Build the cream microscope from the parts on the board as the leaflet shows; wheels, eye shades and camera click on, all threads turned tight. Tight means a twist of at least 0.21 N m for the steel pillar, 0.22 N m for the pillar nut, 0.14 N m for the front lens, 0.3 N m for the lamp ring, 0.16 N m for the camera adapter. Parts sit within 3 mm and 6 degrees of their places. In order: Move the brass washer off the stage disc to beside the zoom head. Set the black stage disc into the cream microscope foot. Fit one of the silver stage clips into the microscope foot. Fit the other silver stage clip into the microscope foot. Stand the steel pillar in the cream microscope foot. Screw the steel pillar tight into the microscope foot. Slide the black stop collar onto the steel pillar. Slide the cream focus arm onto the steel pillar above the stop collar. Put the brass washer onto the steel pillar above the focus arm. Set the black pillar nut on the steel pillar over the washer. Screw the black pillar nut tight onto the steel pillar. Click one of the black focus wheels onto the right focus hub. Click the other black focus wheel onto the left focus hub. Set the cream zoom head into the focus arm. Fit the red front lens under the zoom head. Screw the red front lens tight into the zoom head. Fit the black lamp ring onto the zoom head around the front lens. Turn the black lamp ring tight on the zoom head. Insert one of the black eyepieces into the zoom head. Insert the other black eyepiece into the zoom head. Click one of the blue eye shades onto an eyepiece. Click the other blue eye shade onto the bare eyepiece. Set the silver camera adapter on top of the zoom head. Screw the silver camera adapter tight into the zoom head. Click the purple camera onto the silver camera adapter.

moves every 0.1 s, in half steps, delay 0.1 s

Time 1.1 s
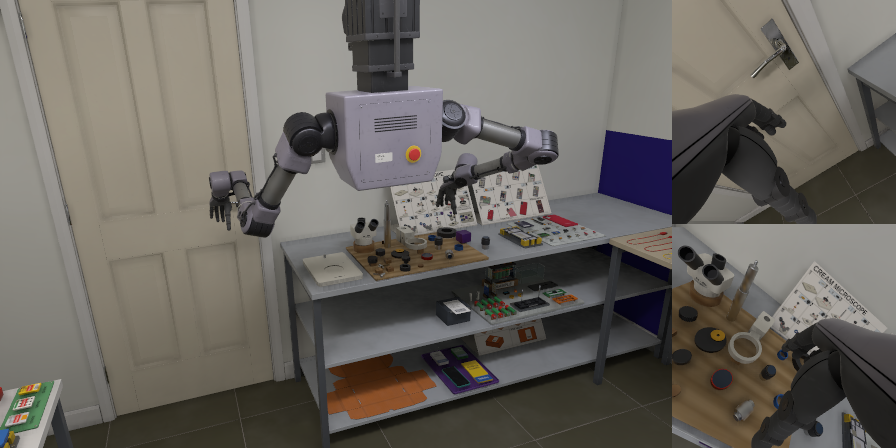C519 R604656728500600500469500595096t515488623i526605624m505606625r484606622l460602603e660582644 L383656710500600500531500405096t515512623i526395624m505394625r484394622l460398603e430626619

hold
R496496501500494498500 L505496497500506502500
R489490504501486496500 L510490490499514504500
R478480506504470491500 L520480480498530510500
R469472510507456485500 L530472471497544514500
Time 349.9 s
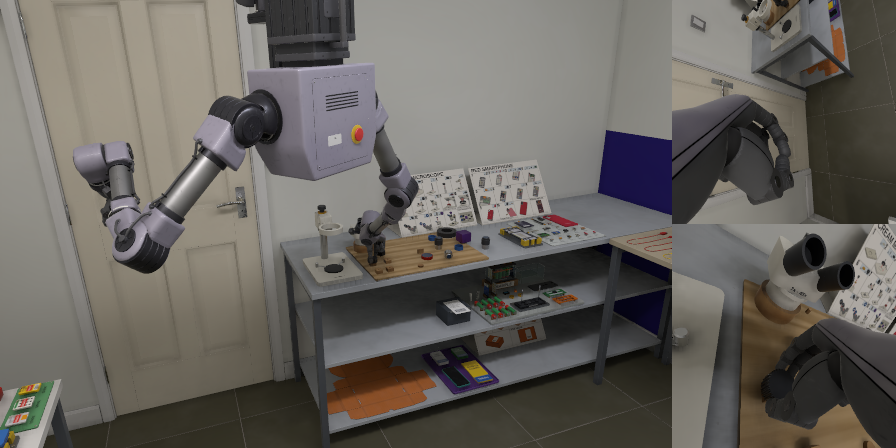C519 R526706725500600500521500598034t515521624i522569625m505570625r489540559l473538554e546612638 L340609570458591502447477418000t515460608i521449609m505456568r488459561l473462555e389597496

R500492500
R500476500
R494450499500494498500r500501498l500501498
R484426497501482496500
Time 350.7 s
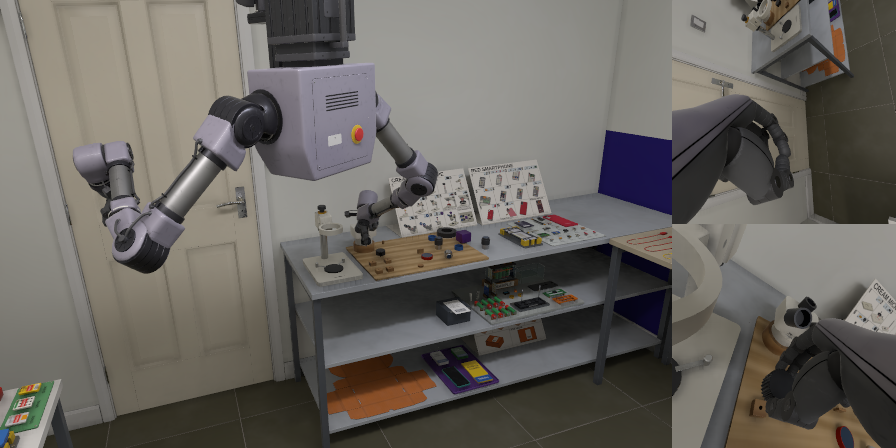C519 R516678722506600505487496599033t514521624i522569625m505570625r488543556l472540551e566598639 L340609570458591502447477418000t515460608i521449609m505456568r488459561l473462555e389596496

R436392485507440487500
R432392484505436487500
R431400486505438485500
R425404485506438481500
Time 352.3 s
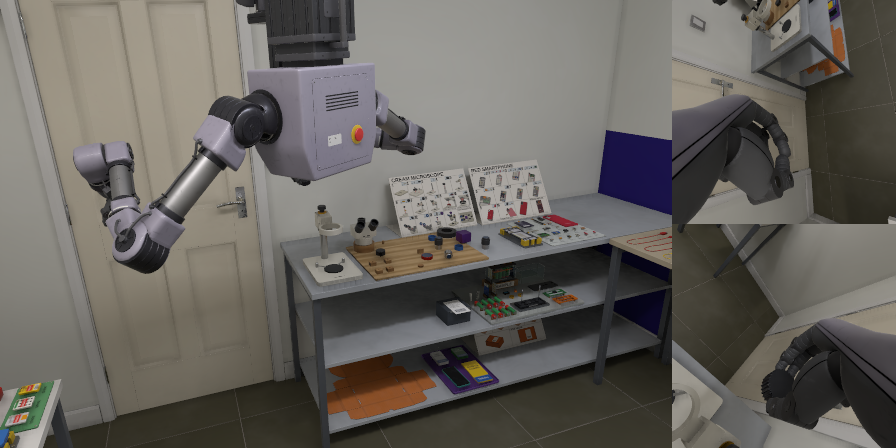C519 R460613709499591541412518456033t514521624i522569625m505570625r488543555l472540551e554582675 L340609570458591502447477418000t515460608i521449609m505456568r488459561l473462555e389597496

R452474486504446493500
R465482491503460495500
R480490496503476496500
R492498498t506539485i499481494m500478491
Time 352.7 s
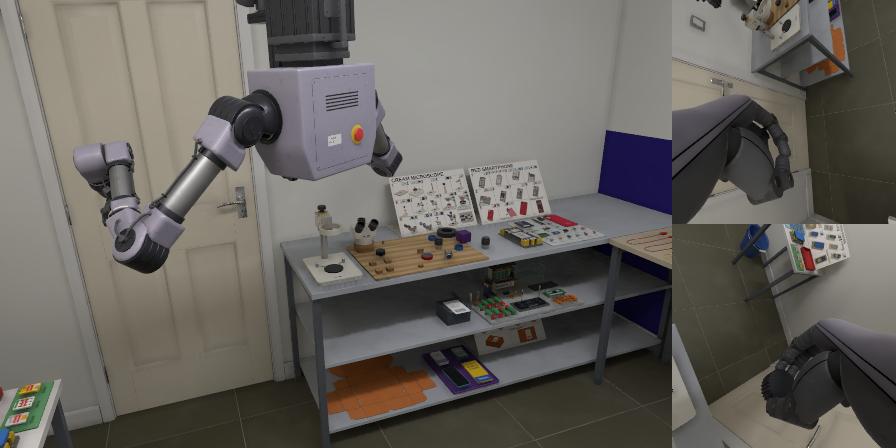C519 R451609707489591541431522431033t514521624i522569625m505570625r488543555l472540551e535595674 L340609570457590502447477418000t515460608i521449609m505456568r488459561l473462555e389597496

Rt505532490i499485496m500482493
Rt504531490i499486496
Rm500483493
hold
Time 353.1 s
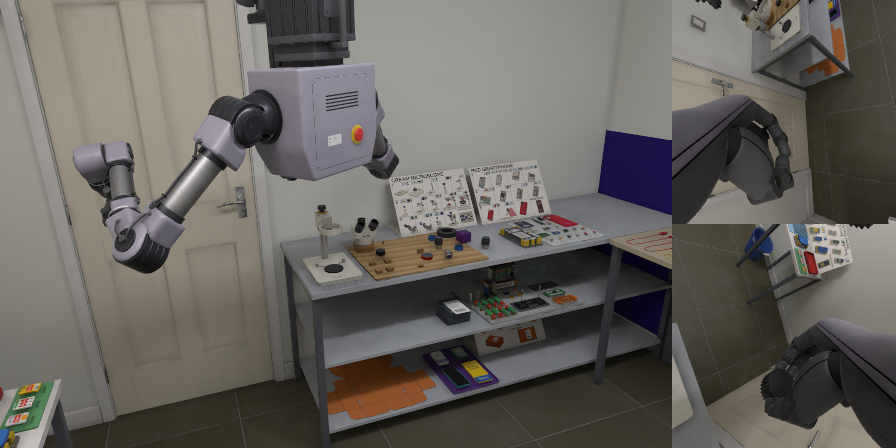C519 R451609707489591541431523431033t516521624i522569625m505570625r488543555l472540551e534595673 L340609570458591502447477418000t515460608i521449609m505456568r488459561l473462555e389597496

hold
R502500500
hold
hold
hold
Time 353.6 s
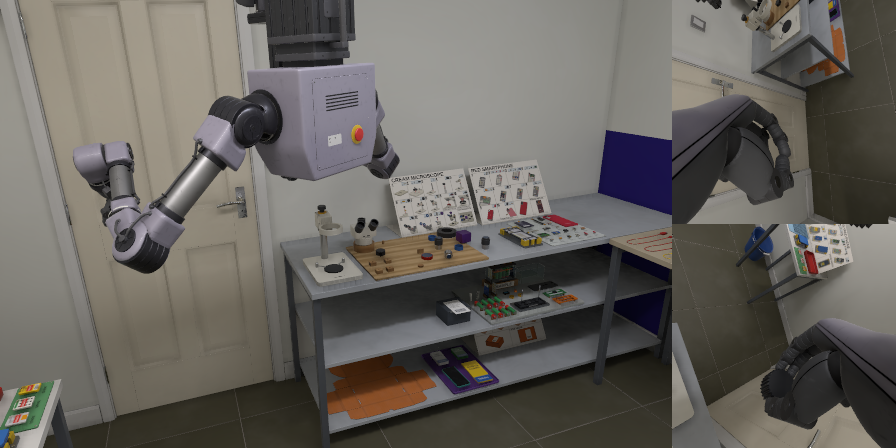C519 R451609707489591541431523431033t516521624i522569625m505570625r488543555l472540551e535595673 L340609570458591502447477418000t515460608i521449609m505456568r488459561l473462555e389597496

B500498498
Lt500499499 B501493493
R502500502 B502486486
B502479479
B502472472
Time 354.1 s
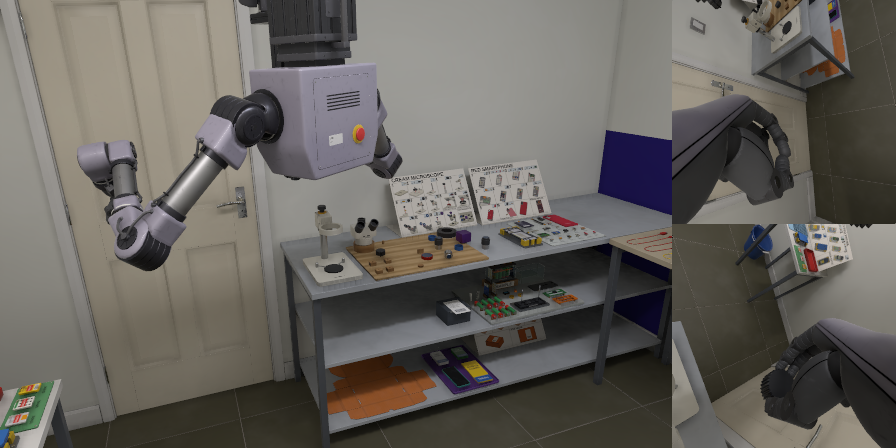C519 R458609711490591541429523434033t516521624i522569625m505570625r488543555l472540551e542595676 L342609578458591503444477420000t515460608i521450609m505456568r488459561l473462555e389596504

B503465464
Rt502531491 B504459458
B504453453
B504447447
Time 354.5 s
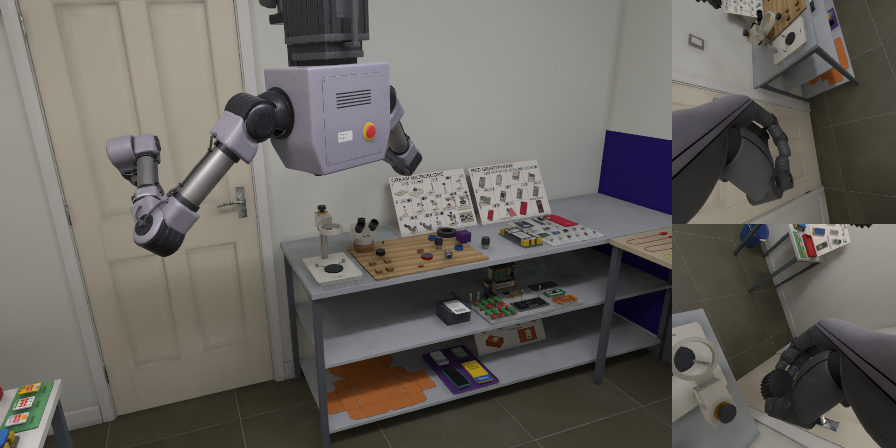C519 R484609726495591542422523442034t516521624i522569625m505569625r488543555l472540551e566595682 L354609607458591508436477427000t515460608i521450609m505456568r488459561l473462555e393597531

B504442442
Lt501498500 B503439437
B503436435
B504433432
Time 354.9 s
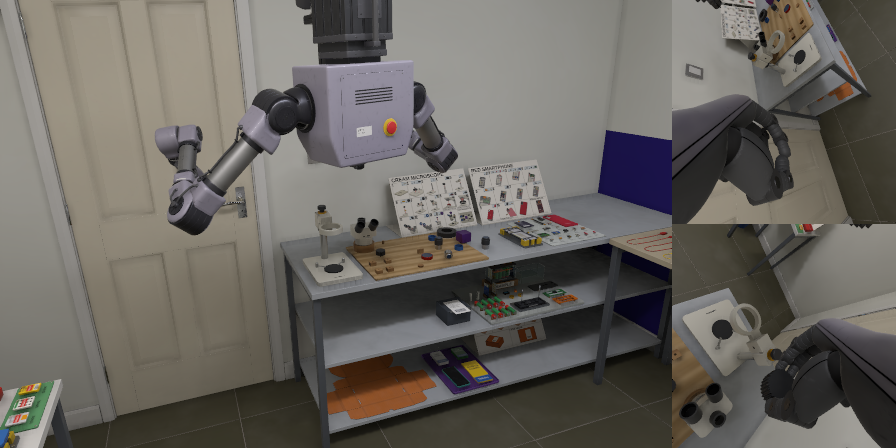C519 R529609744503591542412522457034t515521625i522569625m505569625r488543555l472540551e603595686 L379609651460591515423477440000t515460608i521450609m505456568r488459561l473462555e404597570

B504431431
B504429428
B504428427
B504428427
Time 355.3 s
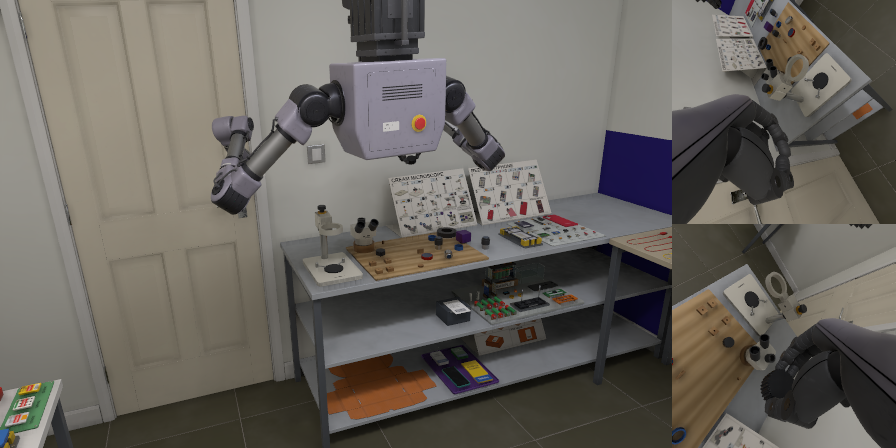C519 R585609754512591541405522477034t515521625i522569625m505569625r488543555l472540551e646595681 L419609695465591523412477458000t515460608i521450609m505456568r488459561l473462555e427597611

B503430429
B503432431
B504435434
B504439438
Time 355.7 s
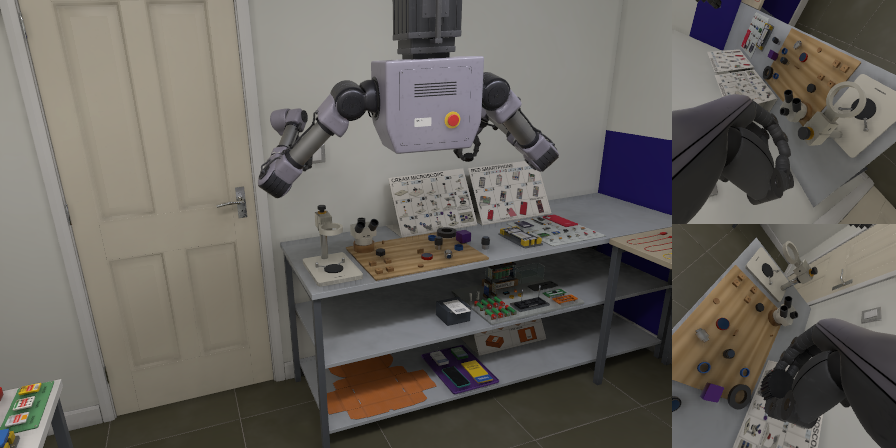C519 R644609752520591537403523498034t515521625i522569625m505569625r488543555l472540551e686595668 L469609730471591530405477478000t515460608i521450609m505456568r488459561l473462555e457597646

B504443441
B504446444
B503452452
B503458458
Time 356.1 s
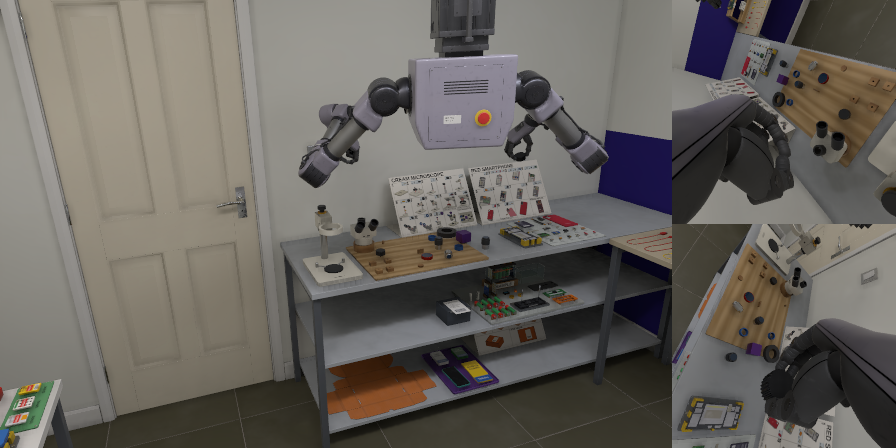C519 R689609741526591533404523515034t515521625i522569625m505569625r488543555l472540551e715595652 L513609750477591535403477495000t515460608i521450609m505456568r488459561l473462555e485597669

B503463463
Rt501531490 B503470469
B503477476
B502484483
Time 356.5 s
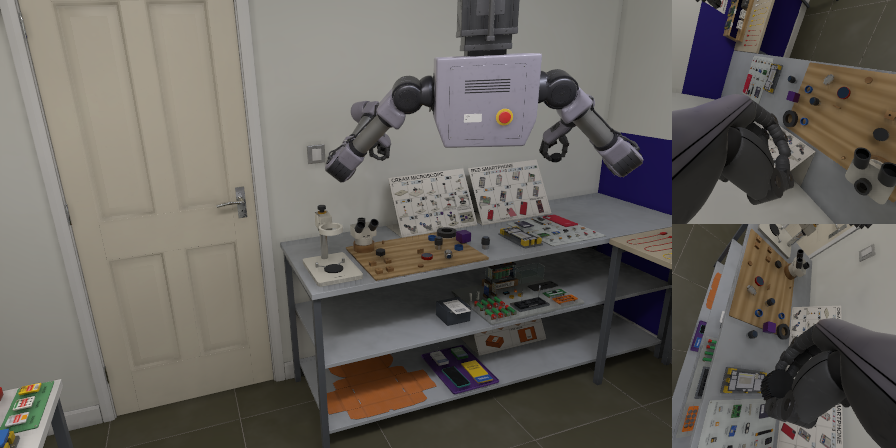C519 R715609730530591530406523525034t514521624i522569625m505570625r488543555l472540551e730595640 L541609758480591537403477505000t515460608i521450609m505456568r488459561l473462555e503597679

B501491491
hold
hold
hold
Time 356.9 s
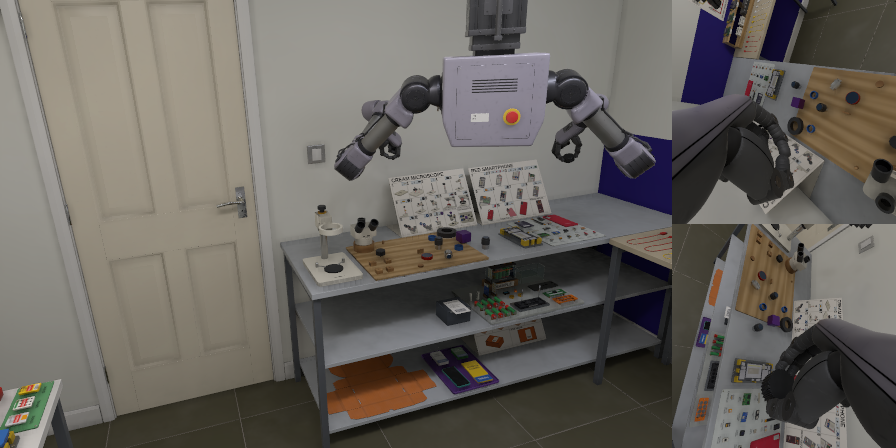C519 R720609728530591529406523527034t514521624i522569625m505570625r488543555l472540551e732595638 L547609759481591538403477507000t515460608i521450609m505456568r488459561l473462555e505597681

hold
Rt504531490m500482492
Lt500501502i500497504m500500503
Lt500511511i501480515m500502518
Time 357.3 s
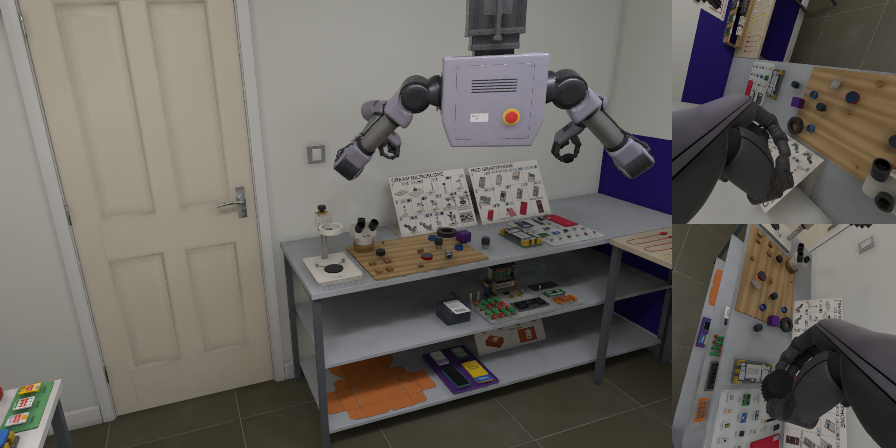C519 R720609728531591529407523527034t514521624i522569625m505569625r488543555l472540551e732595638 L547609759481591538403477507000t515460609i521449610m505456569r488459561l473462555e505597681

Lt499532517i503462518m500480546r500501502l500500501
Lt500544513i504454510m500446552r500501504l500501503
Lt500541504i503463499m500444537r500501505l500501504
Lt501524498m500455512
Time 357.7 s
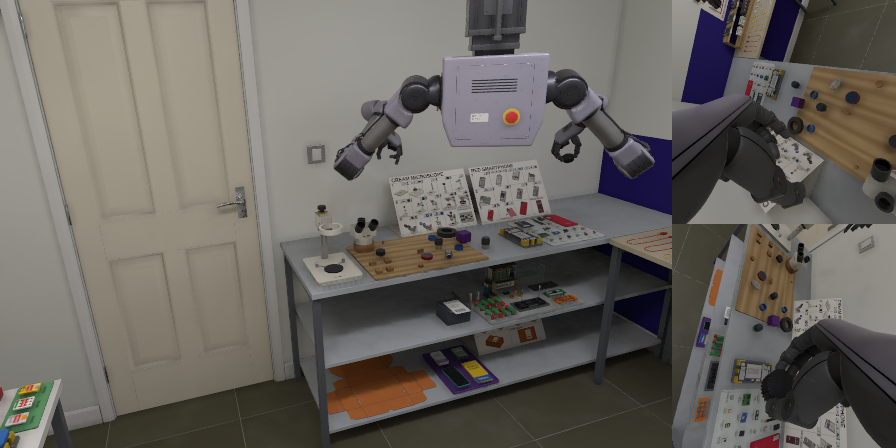C519 R720609728531591529407523527034t515521624i522569625m505569625r488543555l472540551e732595638 L547609759481591538403477507078t514501625i525402626m505414625r489460564l473462558e505597681

Li501493498m500480500
Lt500504499m500490499
Lm500496500
L500500500500496500500t500493501i499507501m500504500
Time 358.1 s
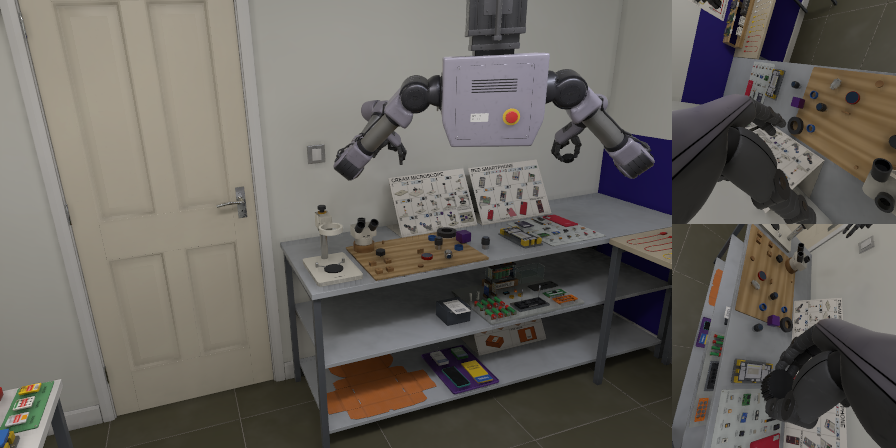C519 R720609728531591529407523527034t515521624i522569625m505569625r488543555l472540551e732595638 L547609759481591538403477507096t515512623i526395624m505394625r489460566l473463559e505597681

L498498500496486499500t500488501i499510501m500509500
L498498500493474496500t500489501i499512501m500512500
L498496498489456494500t500491500i499511500m500511500
L496496497485444493500t500491500i499511500m500511500
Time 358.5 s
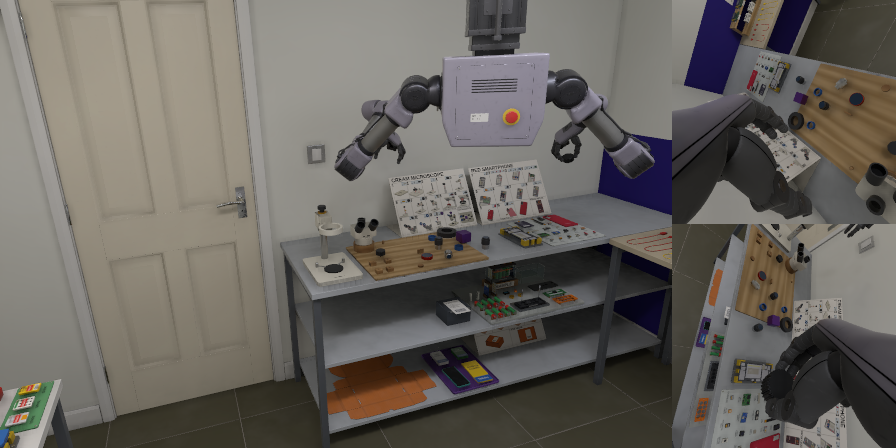C519 R720609728531591529407523527034t515521624i522569625m505569625r488543555l472540551e732595638 L546609759477593529403480488078t515500624i525408625m505406625r489460566l473463559e507598681

L495496497485438493500t500494500i500505500m500511500
L495494497485436493500t500494500i500505500m500505500
L495492495487436493500t500495500i500503500m500504500
L495488497489434494500t500495500m500501500r500500499
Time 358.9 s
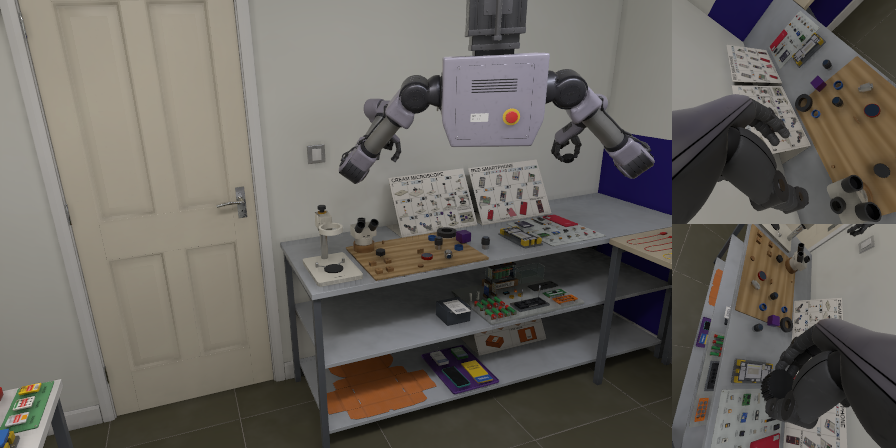C519 R720609728531591529407523527034t515521624i522569625m505569625r488543555l472540551e732595638 L545607757474596506418481446062t515492624i524416625m505415625r489460566l473463559e511601682

L493488496491436492500t500500501i500501500m500500501r500499500
L493486496493434493500t500499500m500501500r500500501
L495484497498436491500r500500501
L498482500502436488500
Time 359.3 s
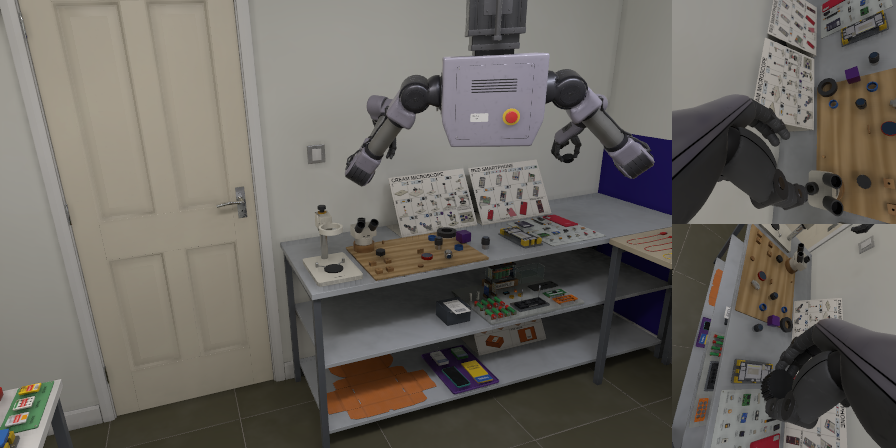C519 R721609728531591529407523527034t515521624i522569625m505569625r488543555l472540551e732595638 L544604756484598489457483411058t515490624i524416625m505416625r489460567l473463559e516604683

L496482499509438487500
L494482499513436486500
L493486496515438485500
L493490494517438485500
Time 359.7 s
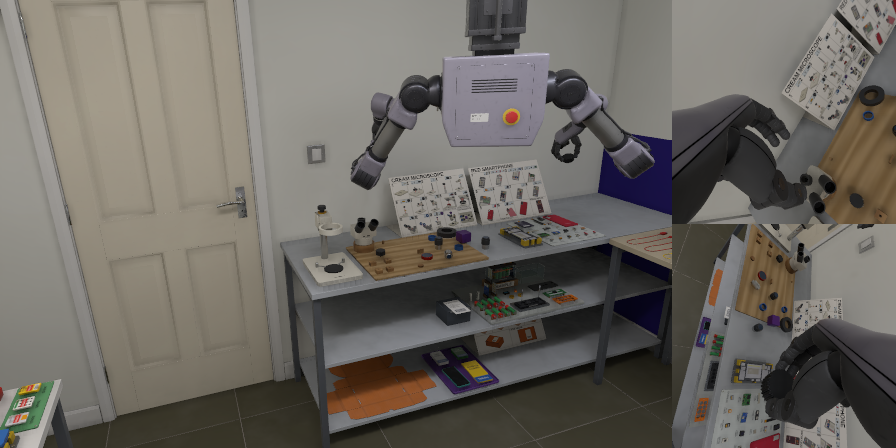C519 R720609728531591529407523527034t515521624i522569625m505569625r488543555l472540551e732595638 L543601756498600494497494400058t515489624i524416625m505416625r489460567l473463559e521607680

L493496494517438485500
L491504492515438485500
L487514491513438486500
L486526489508436489500
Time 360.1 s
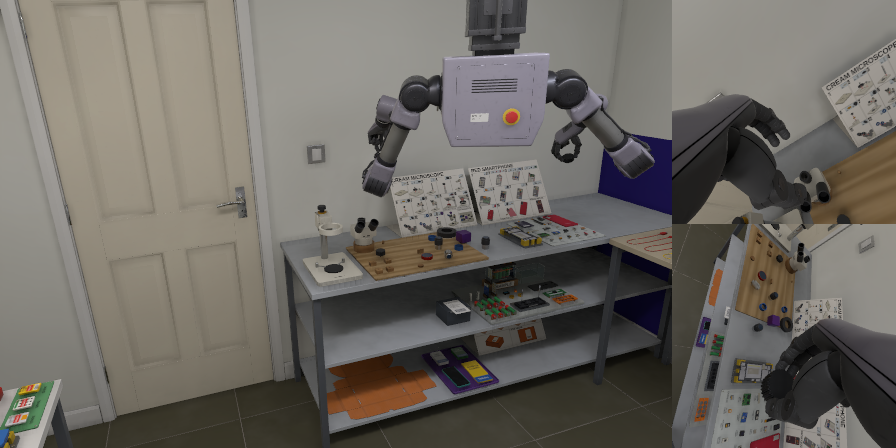C519 R720609728531591529407523527034t515521624i522569625m505569625r488543555l472540551e732595638 L542601755509599508542503409058t515489624i524416625m505416625r489460567l473463559e533614676

L488542487502434490500
L488558487497436493500
L489574485490436500500
L491592484485436503500
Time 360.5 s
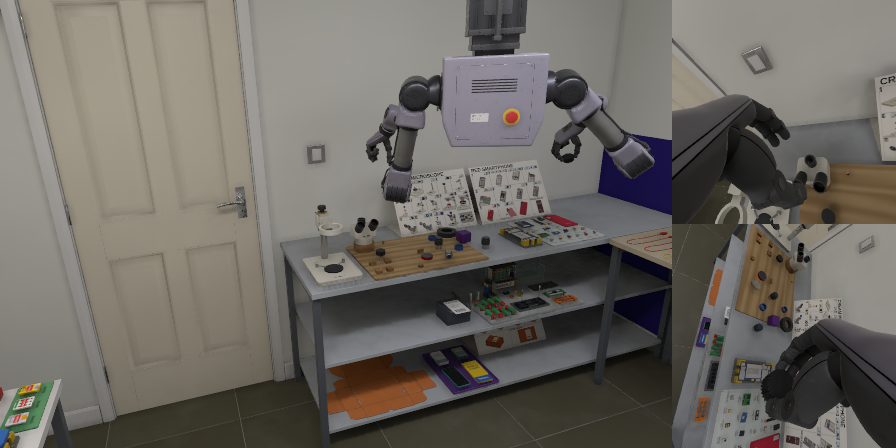C519 R720609728531591529407523527034t515521624i522569625m505569625r488543555l472540551e732595638 L539613752510599511581499441058t515489624i524416625m505416625r489460567l473463559e551620671

L495608485482440507500
L495622483480444508500
L497628483484452509500
L497630485488462510500
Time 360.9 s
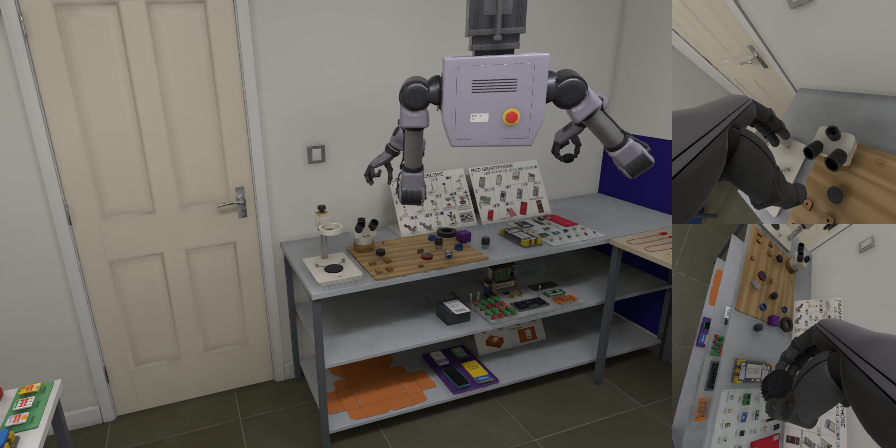C519 R720609728531591529407523527034t515521624i522569625m505569625r488543555l472540551e732595638 L538638748502600501598498480058t515489624i524416625m505416625r489460567l473463559e561621667

L496630489493476507500
L497628493500486502500
L499630496502492500500
L499630496502496498500
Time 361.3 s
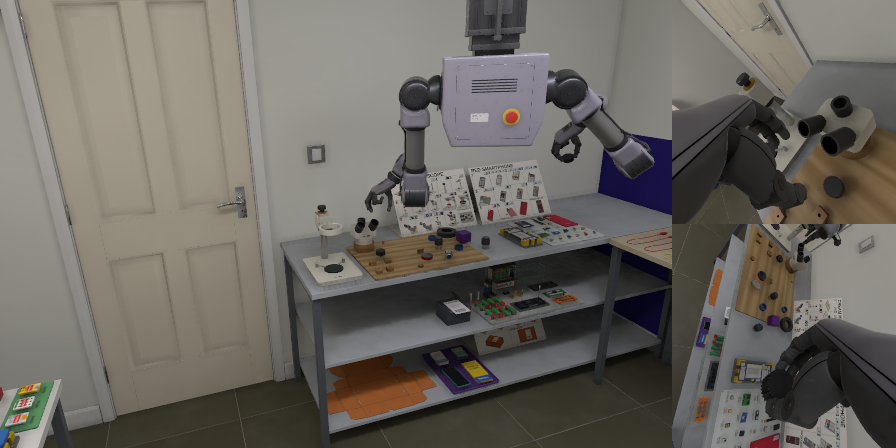C519 R720609728531591529407523527034t515521624i522569625m505569625r488543555l472540551e732595639 L537667746499600498600501494058t515489624i524416625m505416625r489460567l473463559e562622663

L498626498502496498500
L496616497504496499500
L498590500
L500554500502500498500
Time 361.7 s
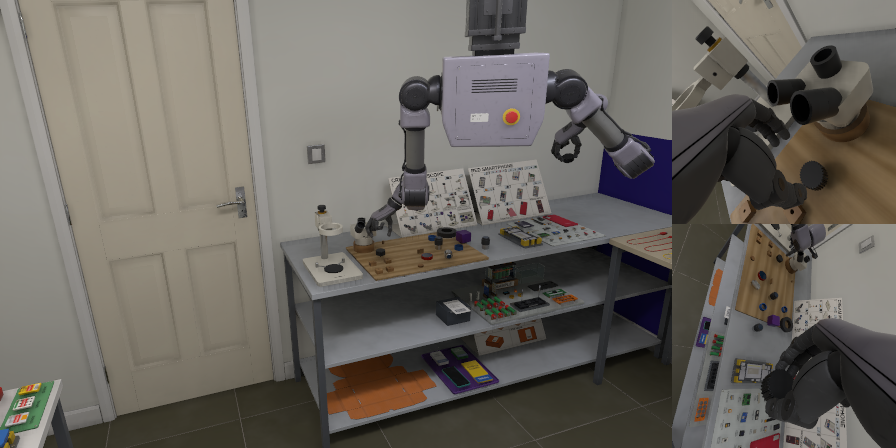C519 R720609728531591529407523527034t515521624i522569625m505569625r488543555l472540551e732595638 L536692745499600499600501496058t515489624i524416625m505416625r489460567l473463559e562621666

L500524502
Rt504531490i499487497
L500500500
hold
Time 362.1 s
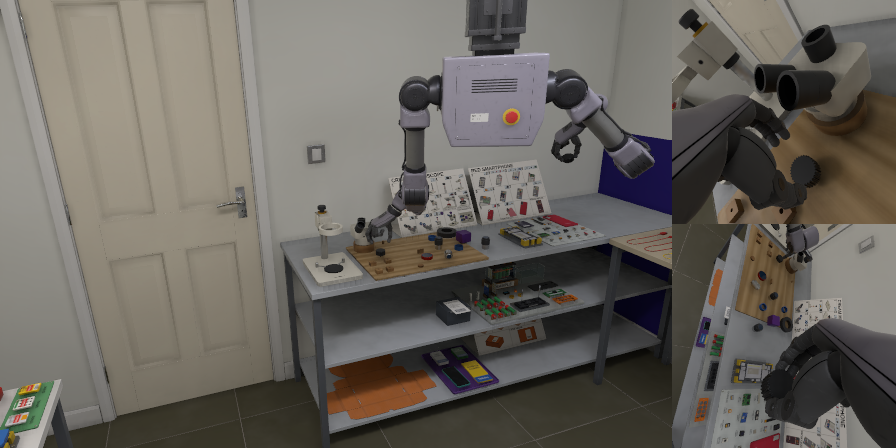C519 R720609728531591529407523527034t515521624i522569625m505569625r488543555l472540551e732595638 L536695745500600500600500496058t515489624i524416625m505416625r489460567l473463559e562621666

L502504500
L502516502
L502530502
L500536502500498500500
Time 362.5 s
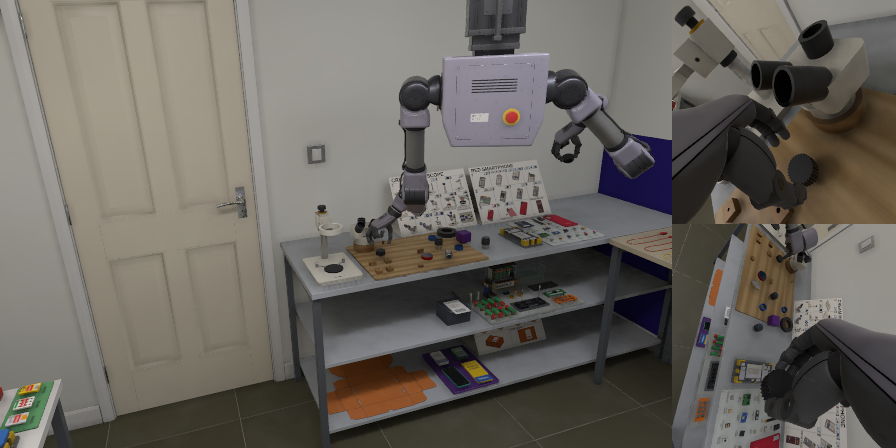C519 R720609728531591529407523527034t516521624i522569625m505569625r488543555l472540551e732595638 L537699746500600500600500496058t515489624i524416625m505416625r489460567l473463559e562621668

L500536502
L500534502
L500524500
L500512500
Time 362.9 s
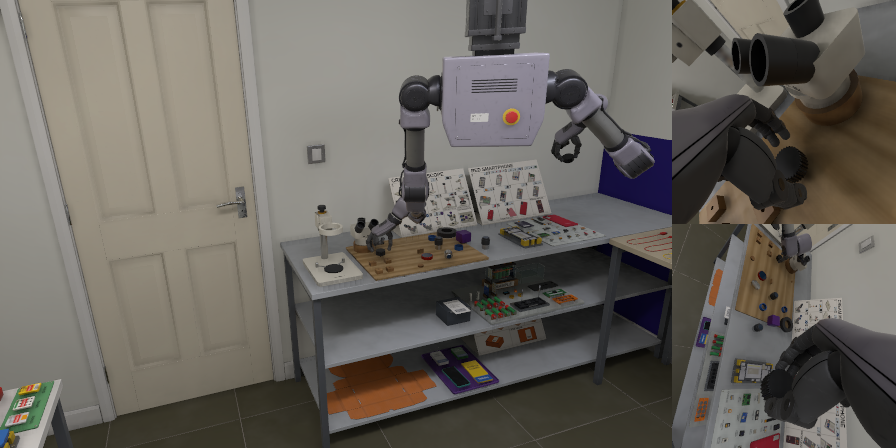C519 R720609728531591529407523527034t516521624i522569625m505569625r488543555l472540551e732595638 L537706746500600500600500497058t515489624i524416625m505416625r489460567l473463559e563620673

hold
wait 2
Lt500497500i500503500m500502500
Lt500495500i500505500m500505500
Lt500495500
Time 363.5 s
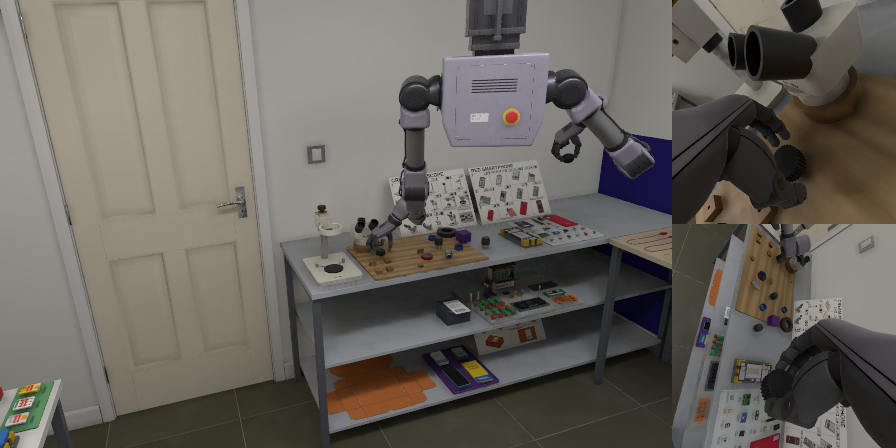C519 R720609728531591529407523527034t516521624i522569625m505569625r488543555l472540551e732595638 L537706746500600500600500497054t515487624i524419625m505418625r489460567l473463559e563620673

Lt500496500i500505500m500505500
Rt502531490i499486496 Lt500496500i500505500m500505500
Lt500496500i500505500m500505500
Lt500496500i500505500m500505500
